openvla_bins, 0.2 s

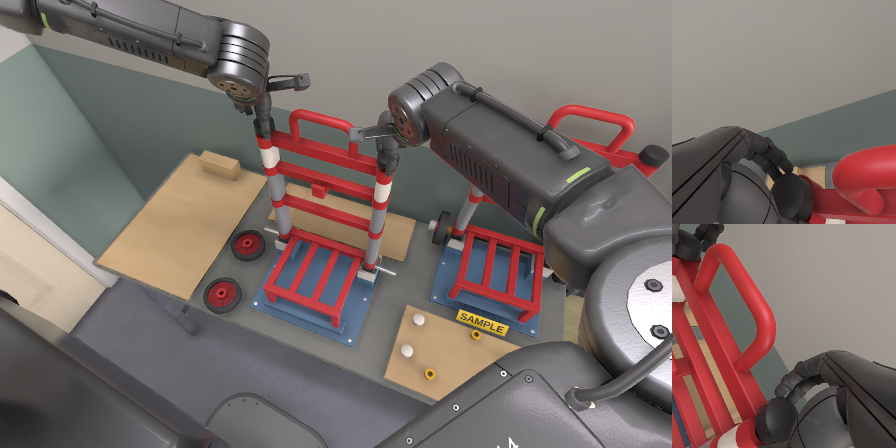R 85 -110 599, 1 58 82, -6 -81 58, 44, tips 12 11 105, 21 67 105, 6 67 105, -8 33 55, -18 33 49. L -129 -182 648, 1 57 82, 23 80 -56, 44, tips 13 -10 105, 20 -67 105, 6 -67 105, -9 -34 56, -18 -33 50. Base. Camera 890, 0 -56 -83

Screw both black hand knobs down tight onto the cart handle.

128 128 127 128 99 88 138 128 128 128 127 128 128 128 128 128 128 128 128 128 128 128 129 128 127 129 99 86 142 128 128 128 128 128 128 128 128 128 128 128 128 128 128 128 128 128 128
